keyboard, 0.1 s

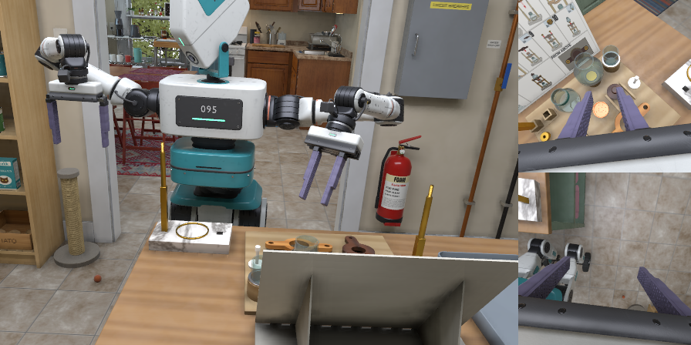R -485 376 1171, 0 100 0, -100 0 6, 128. L 151 407 925, -31 82 -48, -84 0 55, 45. Base. Camera 608, 2 36 93, 100 -5 0

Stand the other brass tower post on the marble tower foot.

L> d23 f1 s7 q4
